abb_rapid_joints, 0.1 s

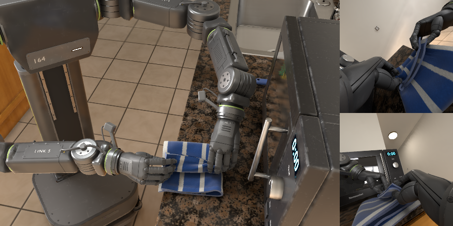R joints 44 20 -59 88 -37 -12 137, 615 80 952, 31 91 -27, 85 -14 52, 0, tips 13 39 101, 18 50 106, 4 49 106, -11 43 102, -24 44 92. L joints 89 39 -94 67 117 -42 -35, 674 167 943, 13 -16 -98, -63 75 -21, 0, tips 15 -37 103, 18 -51 107, 3 -48 106, -11 -40 103, -24 -42 92. Torso joints 667. Camera 1014 -197 1545, -61 42 -67, 55 83 2
T_ROB_R: MoveAbsJ [44.0,19.9,-58.7,87.8,-37.4,-12.4,137.5], vmax, fine, tool0;
T_ROB_R: g_MoveTo 0.0;
T_ROB_R: Set_thumb [12.7,38.8,101.4];
T_ROB_R: Set_index [18.5,50.4,105.7];
T_ROB_R: Set_middle [4.0,49.3,105.5];
T_ROB_R: Set_ring [-11.0,42.5,102.1];
T_ROB_R: Set_little [-23.6,43.6,91.7];
T_ROB_L: MoveAbsJ [88.9,39.5,-93.9,66.9,116.8,-41.6,-35.1], vmax, fine, tool0;
T_ROB_L: g_MoveTo 0.0;
T_ROB_L: Set_thumb [15.4,-36.9,102.6];
T_ROB_L: Set_index [18.5,-50.9,106.6];
T_ROB_L: Set_middle [2.7,-47.7,106.2];
T_ROB_L: Set_ring [-10.9,-39.9,102.7];
T_ROB_L: Set_little [-23.7,-42.0,91.8];
Set_torso [666.9];

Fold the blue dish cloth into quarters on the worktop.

T_ROB_R: MoveAbsJ [46.7,20.9,-61.4,90.9,-32.9,-16.3,135.5], vmax, fine, tool0;
T_ROB_R: Set_thumb [18.7,68.9,80.3];
T_ROB_R: Set_index [16.4,26.1,93.9];
T_ROB_R: Set_middle [4.2,35.9,99.1];
T_ROB_R: Set_ring [-11.0,42.7,102.1];
T_ROB_R: Set_little [-23.6,43.6,91.8];
T_ROB_L: MoveAbsJ [92.0,41.3,-95.4,69.2,117.7,-42.5,-33.9], vmax, fine, tool0;
T_ROB_L: Set_thumb [19.2,-70.7,78.9];
T_ROB_L: Set_index [15.6,-23.1,92.8];
T_ROB_L: Set_middle [4.2,-33.6,98.7];
T_ROB_L: Set_ring [-10.8,-40.5,102.5];
T_ROB_L: Set_little [-23.5,-42.5,91.8];
